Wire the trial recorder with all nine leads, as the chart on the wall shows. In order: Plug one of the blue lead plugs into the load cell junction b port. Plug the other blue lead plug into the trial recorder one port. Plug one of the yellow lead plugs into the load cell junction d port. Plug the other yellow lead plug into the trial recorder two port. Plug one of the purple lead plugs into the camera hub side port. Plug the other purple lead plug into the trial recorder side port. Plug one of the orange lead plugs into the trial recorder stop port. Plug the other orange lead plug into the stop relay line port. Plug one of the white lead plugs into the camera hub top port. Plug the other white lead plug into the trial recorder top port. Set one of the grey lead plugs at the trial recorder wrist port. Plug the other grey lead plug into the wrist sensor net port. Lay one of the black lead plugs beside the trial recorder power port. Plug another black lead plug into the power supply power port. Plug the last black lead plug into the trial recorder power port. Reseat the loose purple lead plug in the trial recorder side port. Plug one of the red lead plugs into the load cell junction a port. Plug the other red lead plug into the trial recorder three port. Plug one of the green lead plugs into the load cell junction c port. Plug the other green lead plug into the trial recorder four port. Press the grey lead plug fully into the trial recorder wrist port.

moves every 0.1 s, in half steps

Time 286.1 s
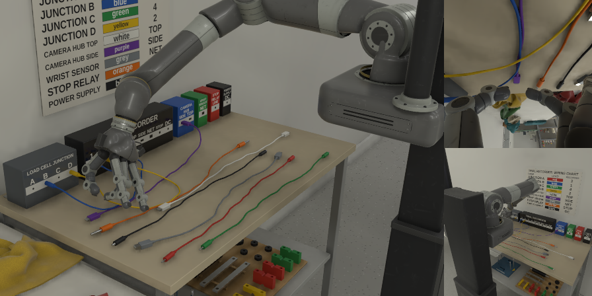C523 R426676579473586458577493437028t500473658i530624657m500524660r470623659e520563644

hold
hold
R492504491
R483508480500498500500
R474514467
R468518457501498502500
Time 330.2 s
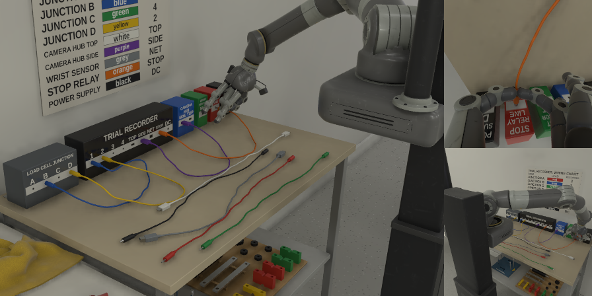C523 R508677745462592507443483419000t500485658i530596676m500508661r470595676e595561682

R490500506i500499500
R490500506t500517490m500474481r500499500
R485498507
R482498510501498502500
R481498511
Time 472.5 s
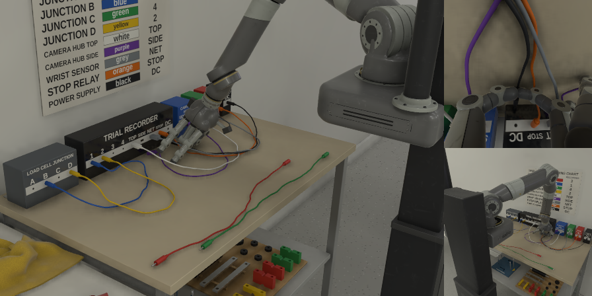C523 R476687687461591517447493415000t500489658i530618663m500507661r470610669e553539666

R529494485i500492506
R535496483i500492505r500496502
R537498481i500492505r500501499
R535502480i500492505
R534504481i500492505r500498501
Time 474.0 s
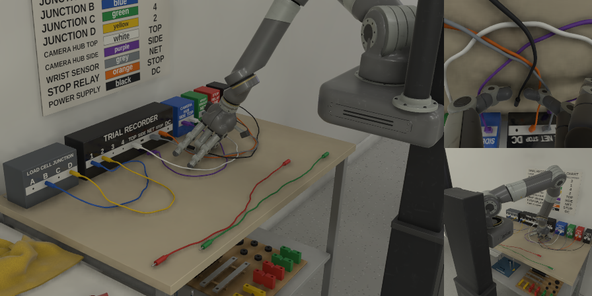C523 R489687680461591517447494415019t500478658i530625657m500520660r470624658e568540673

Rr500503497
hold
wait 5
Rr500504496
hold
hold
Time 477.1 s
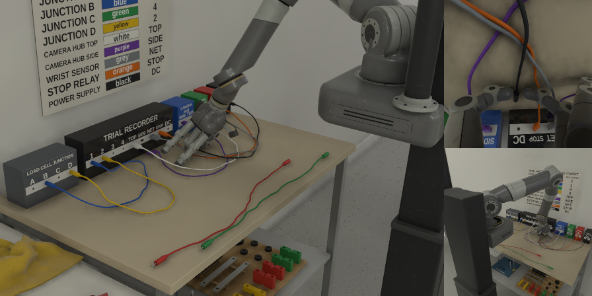C523 R482688683463591520441494420014t500480657i530623658m500518660r470624657e560541671

Rt500503500m500495500
Rt500503501m500495500
Rm500495500
Rt500503501m500495500
Rt500504500m500495500
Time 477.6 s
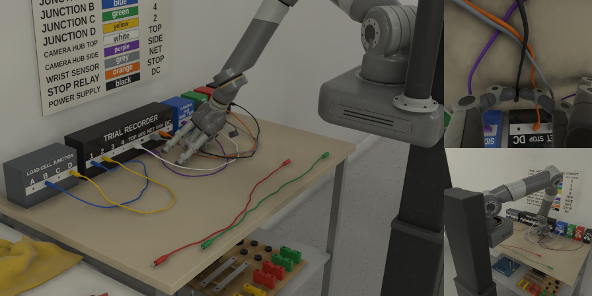C523 R482688683463591521441494420004t500484658i530623658m500511660r470624657e560541671

Rt500504500m500495500
Rt500504500m500495500
Rt500501499i500501499m500497498r500499501
Rt500503498i500498502m500493496r500494505
Rt500504498i500493506m500491495r500493506
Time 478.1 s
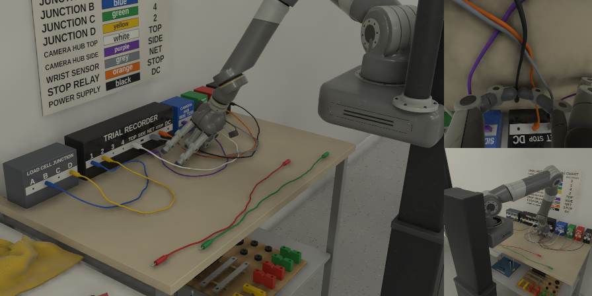C523 R482688683463591521441494420000t500486658i530623659m500509661r470623658e560541671

R500502500t500505498i500490508r500492506
R500498500i500489509r500492506
R500494503i500488509r500492506
R502492506r500492505
R503486503i500491506r500492505
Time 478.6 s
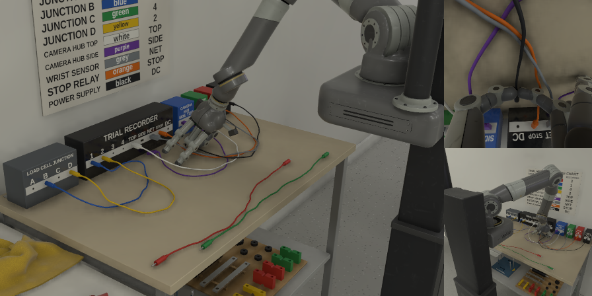C523 R482686683463591520441493420000t500486658i530616665m500509661r470612667e560540670

R501480502i500492505r500492505e492476488
R500476500i500492505r500492505e495474488
R500476500t500504498i500492505m500493496r500492505e495476488
Rt500503498i500496502m500495497r500497502
R500496500i500500499r500503498
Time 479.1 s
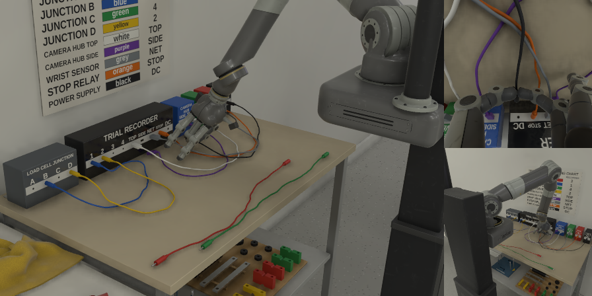C523 R482681683463590521441495420000t500486658i530604672m500509661r470600674e559534668

Ri500503497r500507496
Ri500505497r500507496
hold
Ri500503498r500503498
hold
hold
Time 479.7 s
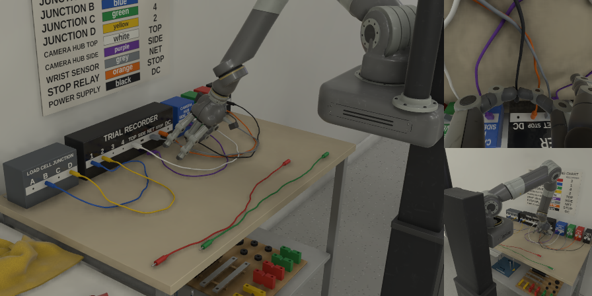C523 R482681683463591521441495420000t500486658i530608669m500509661r470608670e559534668

R500484500498500501500t500504498i500500501m500493496r500499500
R502470499496500501500t500505497i500495503m500492495r500495503
R497464503490500501500i500492504r500493504e480452467
R490468504481500503500i500492504r500492505e442446442
R474476512481500506500t500506497i500493504m500490494r500493503
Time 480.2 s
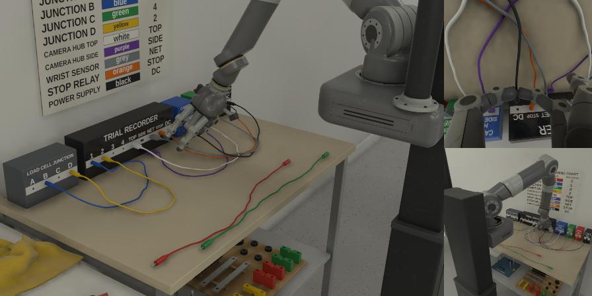C523 R482675683462591516441490420000t500486658i530602672m500509661r470603672e555525661

R460500524488500505500t500507496i500495503m500489493r500495502
R457518529t500506497i500495503m500490494r500496502
R466522522t500505497m500491495r500497501
R481512514
R494504505m500492495
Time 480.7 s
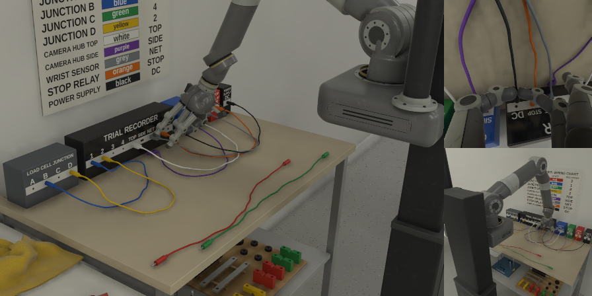C523 R472677689460591509441482421000t500486658i530595676m500509661r470595676e538528650

R497498503500500500500i500499500
hold
hold
hold
hold
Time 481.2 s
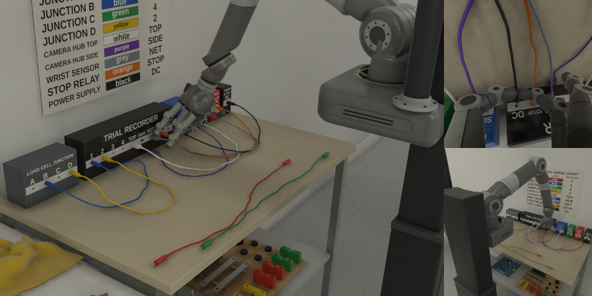C523 R472676689460591509441482421000t500486658i530594676m500509661r470594676e537528650

hold
hold
hold
R497500505499500498500
R491500508
R487500506499500496500
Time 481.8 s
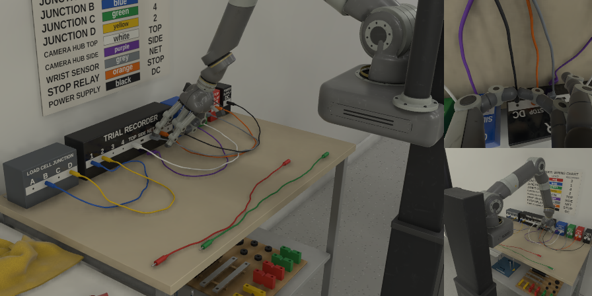C523 R471676690461592508441482421000t500486658i530594676m500509661r470594676e535529648

R489498509499502496500
R491498505
R495500504
R498500504
hold
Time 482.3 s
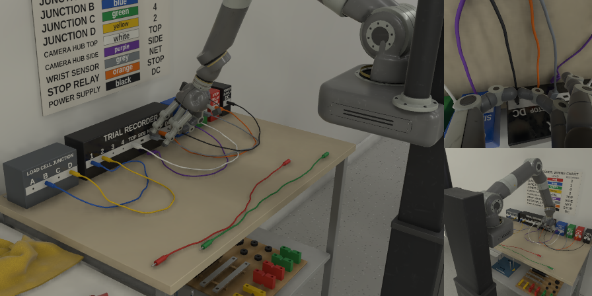C523 R469676692463592508440483422000t500486658i530594676m500509661r470594676e531530644

hold
hold
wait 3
R499498498
R497498497
hold
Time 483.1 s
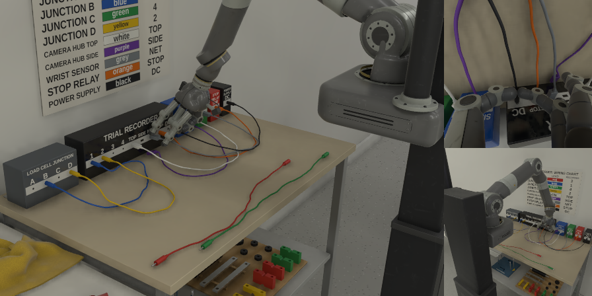C523 R468676691463592508440483422000t500486658i530594676m500509661r470594676e530530644

hold
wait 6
R498500501
R497500503
R497500503
R497500503
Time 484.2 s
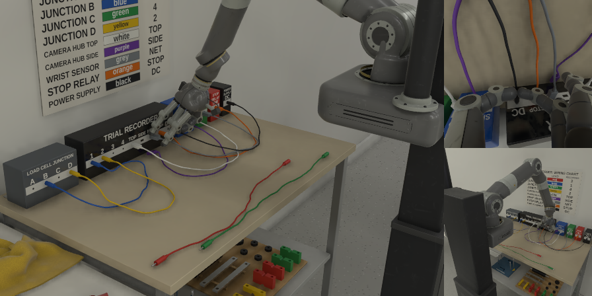C523 R468676692463592508440483422000t500486658i530594676m500509661r470594676e530530644

Rm500491495
Rt500506496m500490494
Rt500507496m500488493
R498498501t500508495m500487492
Rt500509495m500486491
Rt500510494m500484490
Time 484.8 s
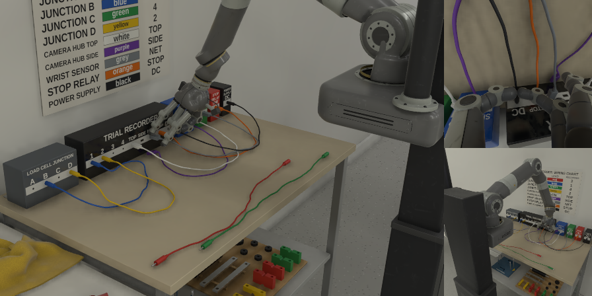C523 R468676692463592508440483422000t500486658i530594676m500509661r470594676e530530644

hold
hold
R495500504500490500500t500514491i500502499m500478485r500502500
R492498507500482500500t500516490i500501500m500475482r500501500
R489498509500486500500t500516489m500474481
R487498509r500499500
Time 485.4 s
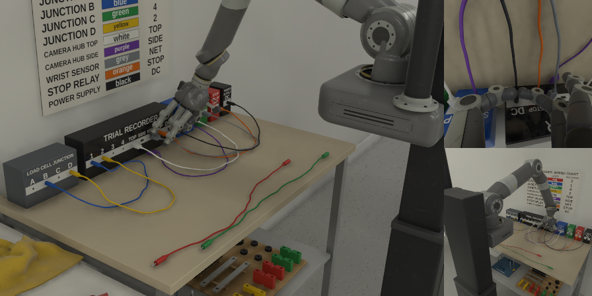C523 R468676693463593505447483417000t500486658i530596676m500509661r470595676e530532645

R484498509501498502500i500499500
R482496510501498502500
R481496511
R482498510
hold
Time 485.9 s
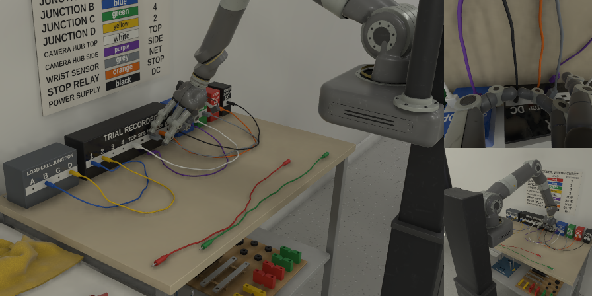C523 R467676693462593504448483416000t500486658i530594676m500509661r470595676e529533644

hold
R493498504
R500498497
R502500496
R503500497
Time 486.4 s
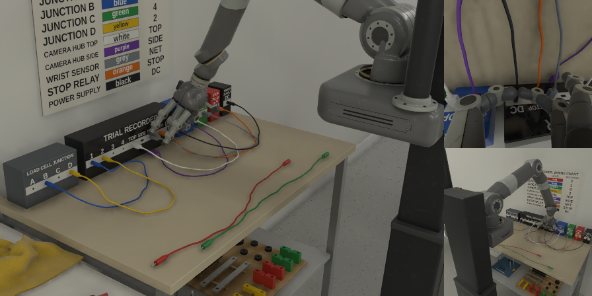C523 R467676693462592505448483416000t500486659i530594676m500509661r470595676e530532645

hold
hold
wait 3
R500500497t500509495m500486491
R499500498t500499500m500499500
Rt500498500m500501500
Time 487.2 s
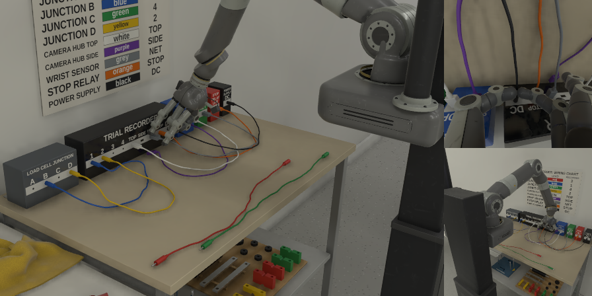C523 R466676693462592505448483416000t500485659i530594676m500508662r470595676e530532645

R498500501t500497500m500503500
Rt500496500m500505500
Rt500493500i500509496m500509500r500508496
Rt500493500i500519490m500507499r500519490
Rt500496500i500520488r500520488
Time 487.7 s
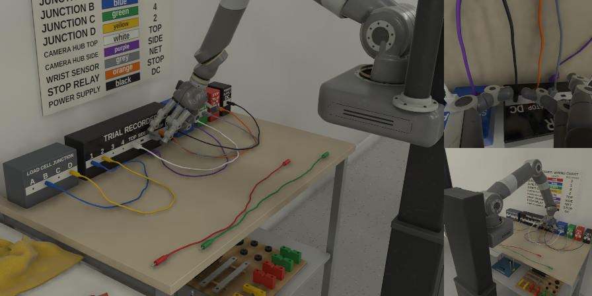C523 R466676693462592505448483416015t500478658i530607670m500517661r470608670e530532644

R502500499t500501499i500516489m500501499r500518488
R506490498i500513490r500512491
R512478492t500501500i500509493m500502500r500508493
R516462478500502500500i500506495r500505496
R514452461503504500500
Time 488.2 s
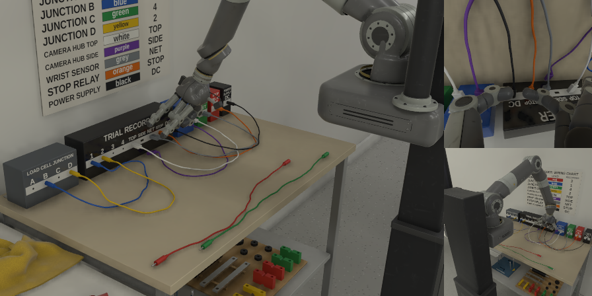C523 R468671691462592505447483417016t500479658i530623658m500518660r470623658e531527643

R499460438507508499500
R482476421510512499500
R466494415510514499500
R462510416511514498500
R464524428511512498500e498516513
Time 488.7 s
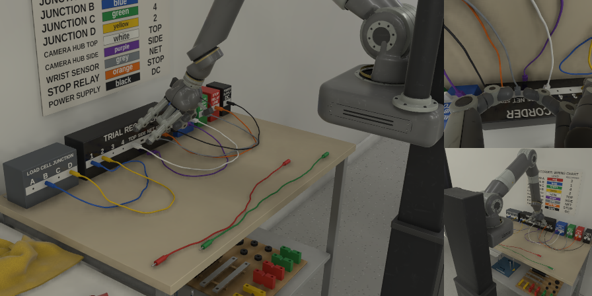C523 R462667669464591519438491422017t500479658i530624657m500519661r470624658e532517636

R467530441507510499500e493530517
R477530461504506502500e491530513
R490524482e493524514
R496512495e498514510
R498504501500500500500e502504506
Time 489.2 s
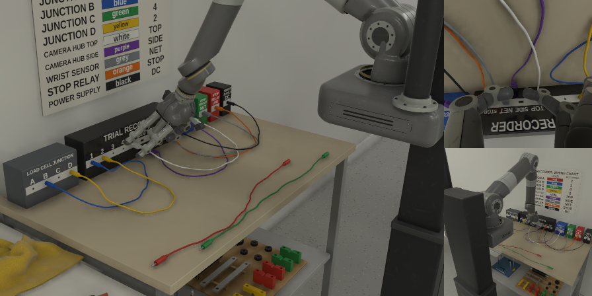C523 R458673662464590523435494425017t500479658i530624657m500519661r470624658e530524639

hold
hold
hold
hold
hold
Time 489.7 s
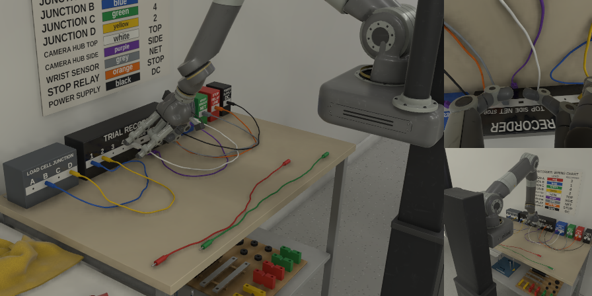C523 R458673662464591523435494425017t500479658i530624657m500519661r470624658e530524639

R500510500
R498524501
R494540502
R494548502
R496548501
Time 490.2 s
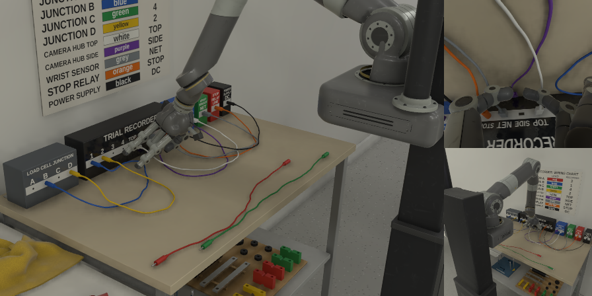C523 R457681662465591523435494425017t500479658i530624657m500519661r470624658e529531643

R498540501
R498528501m500500499
R500518500
R500508500t500499500
hold
hold
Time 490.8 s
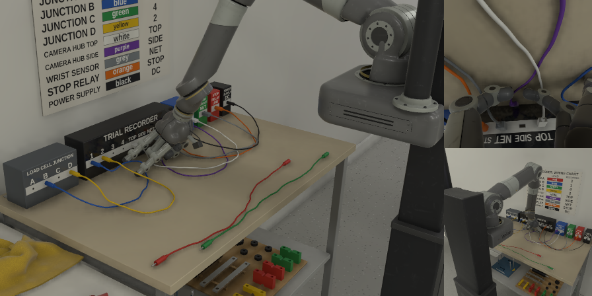C523 R457687663464590523435494425016t500480657i530624657m500519660r470624658e528538646

Rt500503501m500496501
Rt500504501
Rm500495501
Rt500504501m500495500
Rm500494499
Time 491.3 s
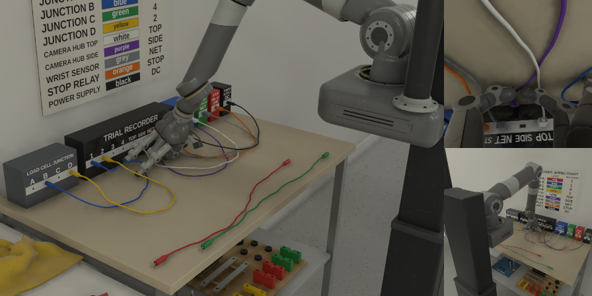C523 R457687663464590523435494425008t500484657i530624657m500514661r470624658e528538646

Rt500503500m500494499
Rt500503500m500495499
Rt500504500m500495500
Rm500495500
Rt500504500m500495500
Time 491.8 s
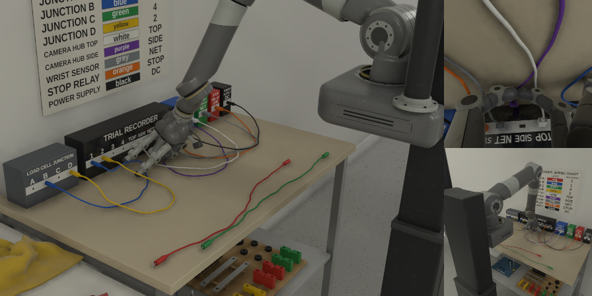C523 R457687663464590523435494425000t500488658i530624657m500507660r470624658e528538646

Rt500504500m500495500
Rt500504500m500499500
Rt500502498i500499501m500495497
Rt500505496i500494505m500490494r500497503
Rt500508494i500493506m500484490r500493506
Rt500509494i500492506r500490508
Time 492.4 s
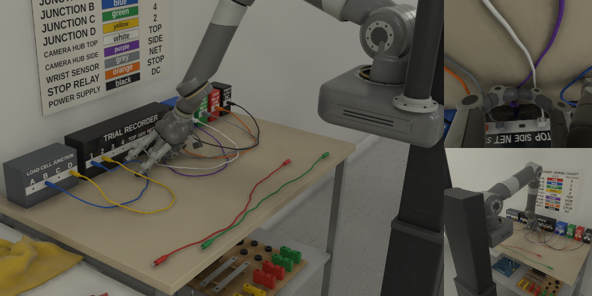C523 R457687662464590523435493424000t500488658i530622659m500507660r470620661e528537646

R502502499502500499500i500492506r500492507
R504494499r500492506
R509488498502498499500i500492506r500492505
R522488492i500492506r500495504
R532494485502496499500i500492505
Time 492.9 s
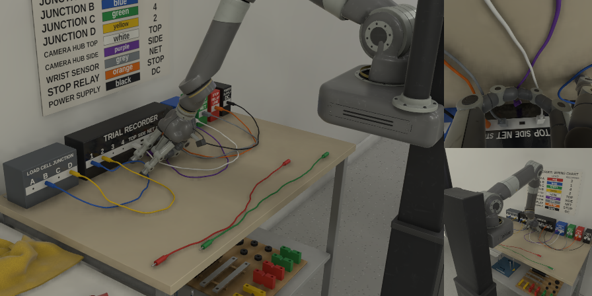C523 R460685661464591523436494424000t500488658i530613666m500507661r470605672e530535646

R537498481500496500500t500507496i500492505m500489493r500502498
R539500477500496500500t500504498i500492505m500492496
R540502479500494500500t500505497i500492505m500491495
R537504481t500506496i500492505m500489493
R529508485502496499500t500507495i500492505m500488492
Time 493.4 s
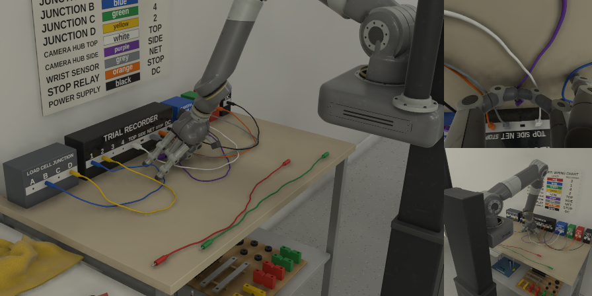C523 R470685656463590521438493422000t500488658i530607670m500507661r470602674e537534653

R519514489i500494503
Rt500502497i500499501m500495495
Rt500493499i500508495m500508498r500513491
R506510495t500486500i500509494m500517500r500519486
Rt500485501i500507495m500518501
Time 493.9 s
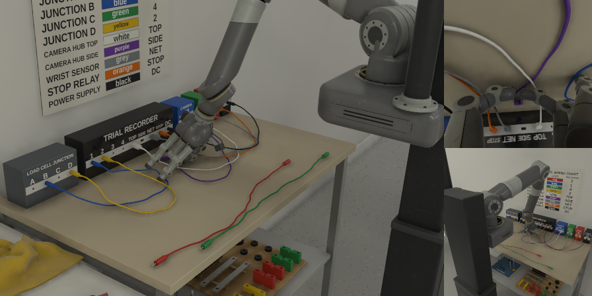C523 R472686655463591520438492422013t500481658i530615665m500517660r470610669e539535655

Rt500490501i500508494m500512501r500514490
Rt500495500i500509492r500509493
Ri500510491
Ri500506494r500506495
Ri500502499
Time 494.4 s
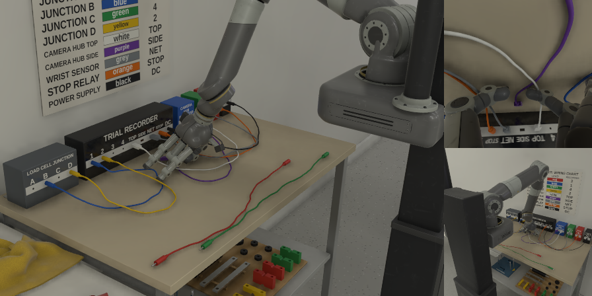C523 R472687655463591521439494421028t500473658i530626655m500525660r470622659e538535654

Ri500499501
Ri500498502
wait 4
Ri500499502
hold
Ri500498502
hold
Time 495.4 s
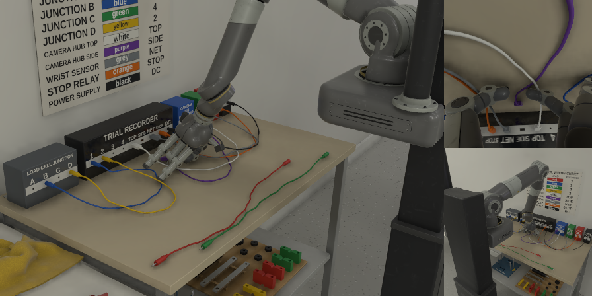C523 R472687655463591521439494421028t500473658i530625657m500525660r470623658e538535654

hold
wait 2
R501502502i500500499
hold
R500502503i500501498
Ri500503497
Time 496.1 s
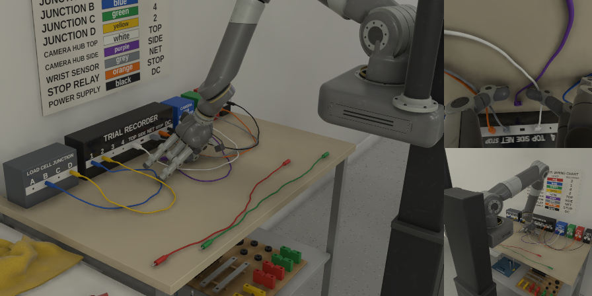C523 R472687655463591521439493421028t500473658i530623658m500525660r470623658e538535655

Ri500504496
hold
Ri500503496
Ri500502496
Ri500503495
Ri500505494
Ri500506492
Ri500507491
Ri500508490
Ri500508490
Ri500503497
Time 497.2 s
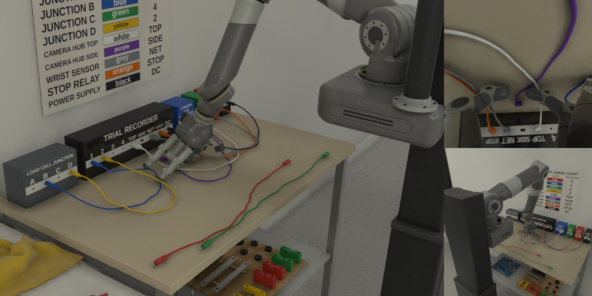C523 R472687655463591521439494421028t500473658i530628653m500525660r470623658e538535654

Ri500499501
Ri500498502
R499498498i500498502
hold
hold
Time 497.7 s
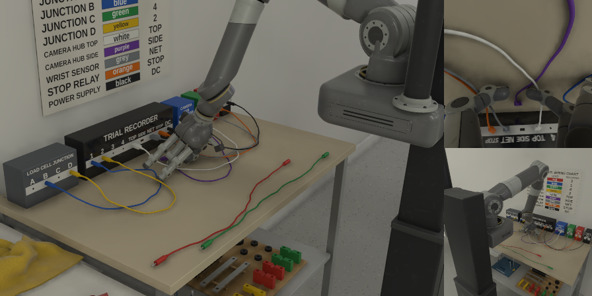C523 R472687655463591521439494421028t500473658i530625656m500525660r470623658e538535654

Ri500499501
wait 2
R497496503497496497500i500498501
R494490505495492494500
R489486509494490490500
R489488509492486488500i500502499
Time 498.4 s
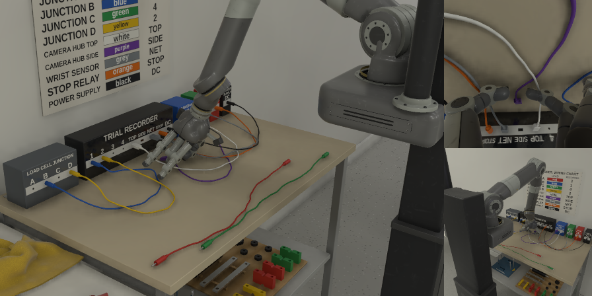C523 R470685656467593516444494417028t500473658i530623658m500525660r470623658e535531649

R484486509491484489500
R482490510491484489500
R479492510492486488500e418496378
R481492509494486490500e439510405
R488496510495488488500e457520434
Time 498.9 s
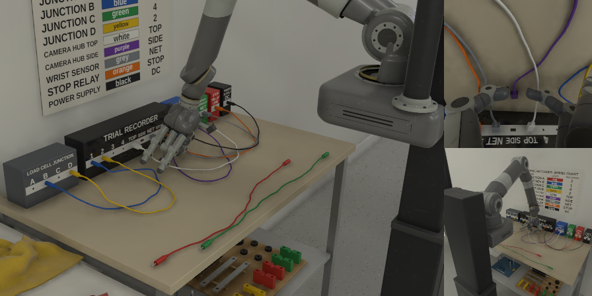C523 R466683658475597504456492410028t500473658i530625657m500525660r470623658e518528625

R489502512495488488500e465528454
R489506509496488490500e473530468
R491512505498494494500
R497512503
hold
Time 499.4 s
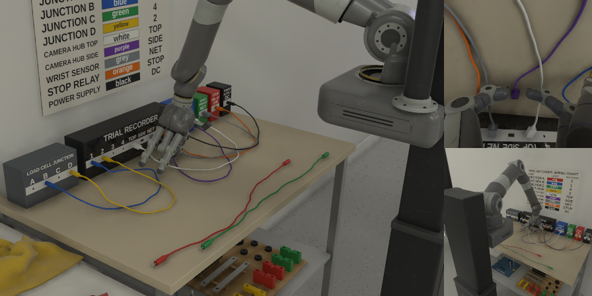C523 R464684660480598500461492408028t500473658i530625657m500525660r470623658e513534618

hold
R500500500
hold
hold
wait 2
R498500501501500502500
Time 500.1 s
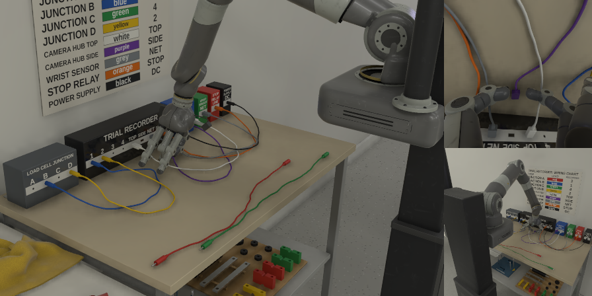C523 R464685660480598500461492408028t500473658i530625657m500525660r470623658e513534618

R498500504501502504500
R498500504
R498500501
hold
Rt500504500m500496500
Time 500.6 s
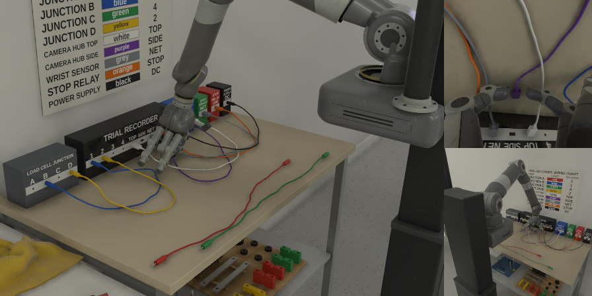C523 R463685660479598501460492408028t500473658i530625657m500525660r470623658e513534619

Rt500505500m500495500
Rm500495500
Rt500504500m500495500
Rm500495500
Rt500503500m500495500
